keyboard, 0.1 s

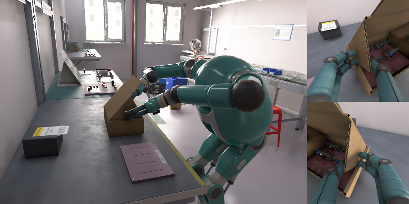R -157 343 1068, -67 43 -60, -69 -7 72, 2, tips 0 -12 147, 12 10 146, -12 5 146. L -94 340 863, -88 45 12, 17 7 98, 0, tips 0 8 146, 12 -11 146, -12 -6 147. Base. Camera 440, 1 31 95, 100 -4 0

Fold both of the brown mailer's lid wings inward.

R> z7 thumb 0 -2 0 index 0 2 0 middle 0 2 0
